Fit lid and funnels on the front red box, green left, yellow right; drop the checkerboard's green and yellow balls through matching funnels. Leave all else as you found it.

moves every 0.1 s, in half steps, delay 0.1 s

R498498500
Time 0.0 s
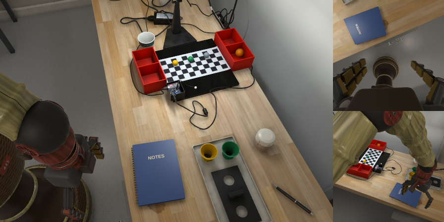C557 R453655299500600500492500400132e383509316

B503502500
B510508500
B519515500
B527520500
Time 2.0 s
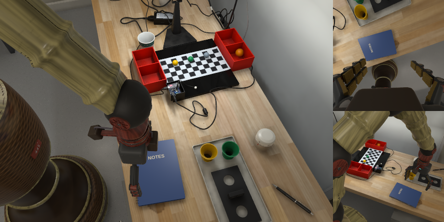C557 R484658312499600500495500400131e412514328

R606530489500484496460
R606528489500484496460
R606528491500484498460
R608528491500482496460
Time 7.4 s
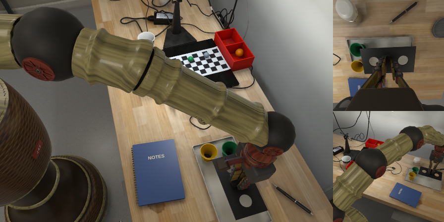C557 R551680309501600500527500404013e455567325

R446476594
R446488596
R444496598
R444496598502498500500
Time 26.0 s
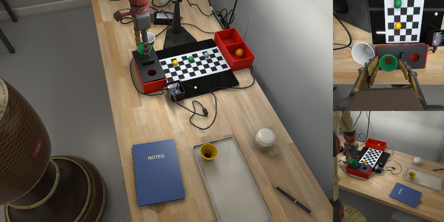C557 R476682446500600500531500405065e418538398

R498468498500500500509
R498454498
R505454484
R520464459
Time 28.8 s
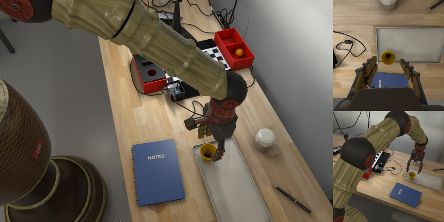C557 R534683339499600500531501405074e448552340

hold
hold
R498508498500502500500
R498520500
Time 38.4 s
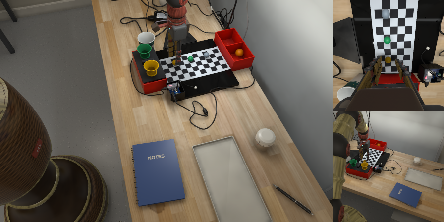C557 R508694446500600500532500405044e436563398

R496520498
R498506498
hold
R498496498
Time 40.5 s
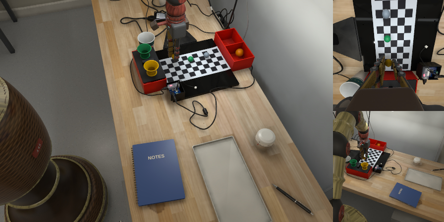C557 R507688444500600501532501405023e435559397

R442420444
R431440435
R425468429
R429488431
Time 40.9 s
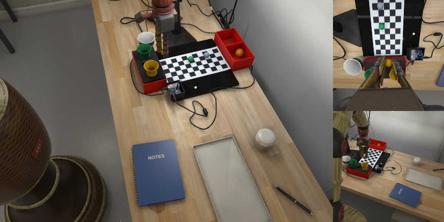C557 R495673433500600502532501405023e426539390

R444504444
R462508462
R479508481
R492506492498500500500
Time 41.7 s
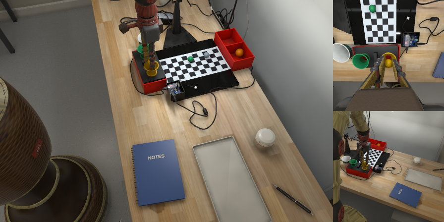C557 R484675423500600500532500405023e420531384

R498496498
hold
hold
hold
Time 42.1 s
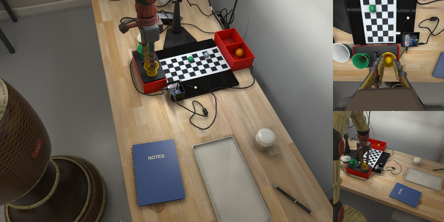C557 R484675423499600500532500405031e420532384

hold
R498496500500500500509
R508496506
R521494515
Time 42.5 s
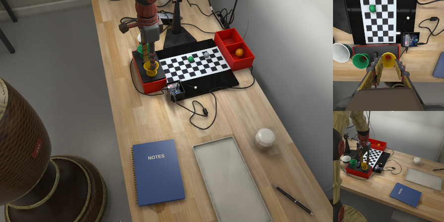C557 R484675423499600500532500405041e420532384

R543492530
R564494543
R580502555502502498500
R587512560
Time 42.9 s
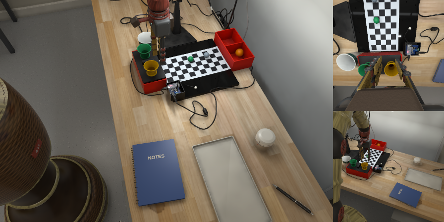C557 R495675430499600500532500405044e425537387

R587526562
R587536560
R581540557
R574538551
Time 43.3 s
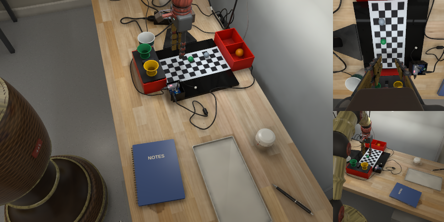C557 R514681443499600500531500405044e436555395

R554534538
R533530521
R514518509
R504508502
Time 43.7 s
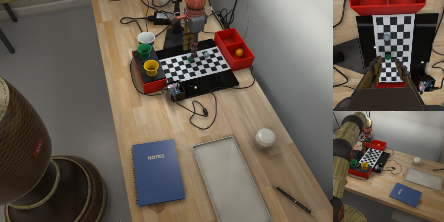C557 R524689451499600500531500405044e442575399

hold
hold
hold
R498508498
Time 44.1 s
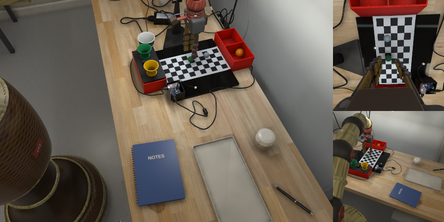C557 R525690451500600500531500405044e443577400

R498520498
R498534496498500498500
R498538498
R496534498
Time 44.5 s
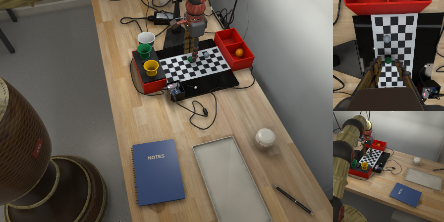C557 R525696451500600500531499405044e443580400

R496522498
hold
R496498496
hold
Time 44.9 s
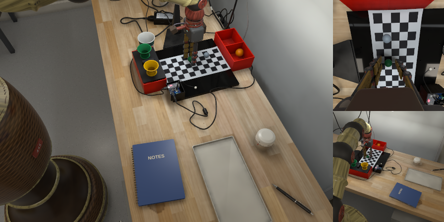C557 R525700451501600499531499405044e444584401

R498496498500500500475
R498496498
hold
hold
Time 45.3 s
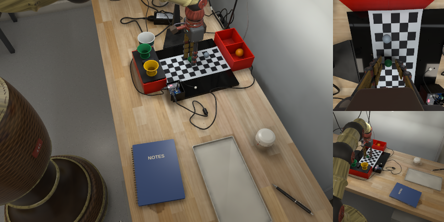C557 R525700451500600499531499405043e444585401

hold
hold
hold
hold
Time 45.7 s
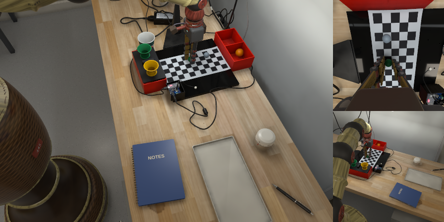C557 R525701451500600499531499405023e444584401

R498494498
R496482498502500500494
R496468498
R490442496
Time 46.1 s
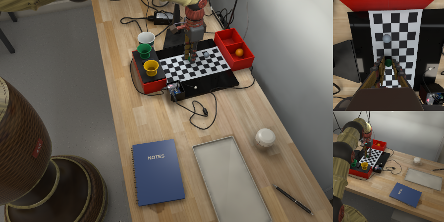C557 R525699451500600500531500405023e444584400

R476426495
R448422494
R419432489
R405438490
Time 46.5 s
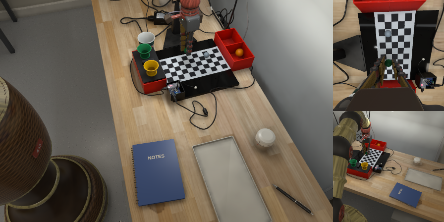C557 R520687451501600501531500405023e440569399

R399442490
R393452489
R391462487
R393476489
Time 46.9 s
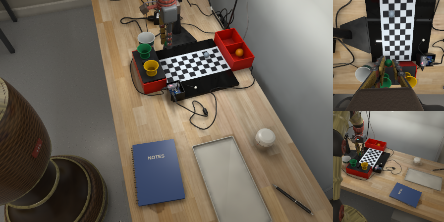C557 R497675448502600501531500405023e428547397

R399488488
R420500491
R444506492
R470508495
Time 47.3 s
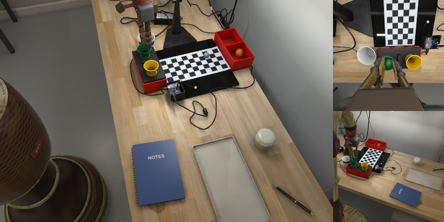C557 R479674446501600500531500405023e417535396

R488506497
R496502498
hold
hold
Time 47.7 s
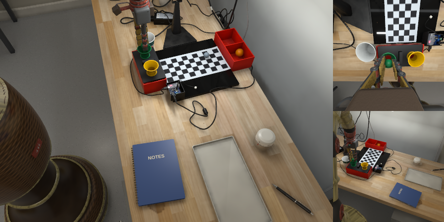C557 R477676446500600500531500405023e416535396

hold
hold
R498496498500500500512
hold
hold
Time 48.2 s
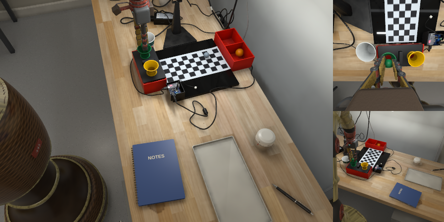C557 R476676446500600500531500405023e416535396

hold
hold
hold
R498492498500500500535
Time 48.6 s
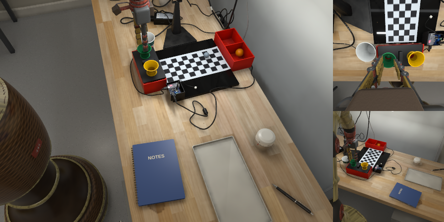C557 R476676446500600500531500405035e416535396

R496482498
R488468495
R470456489
R451454482
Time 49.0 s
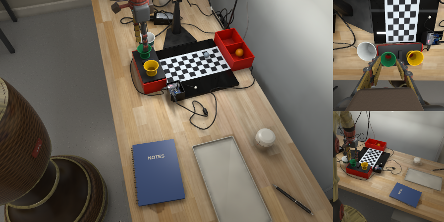C557 R476674446500600500531500405049e415533395

R435462479
R435474479
R449482482
R467488487
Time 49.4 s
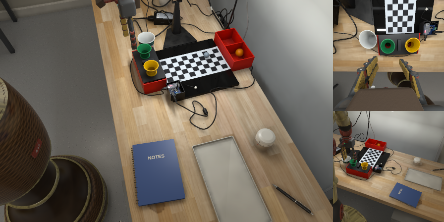C557 R466666443501600500531500405070e406524391

R482492493
hold
R496496498
hold
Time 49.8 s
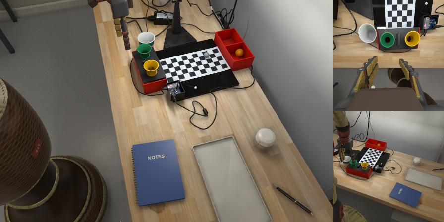C557 R460664441500600500531500405070e403521390

hold
hold
hold
hold
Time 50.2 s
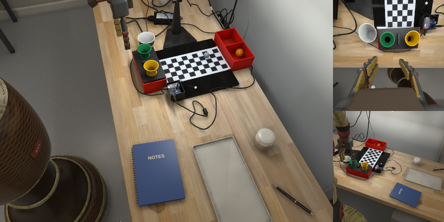C557 R460664441500600500531500405070e403521390

hold
hold
hold
hold
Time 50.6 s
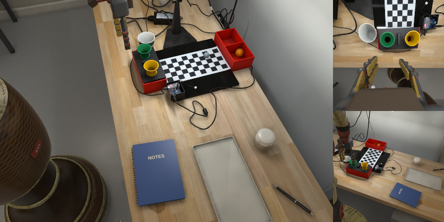C557 R460664441500600500531500405070e403521390

done
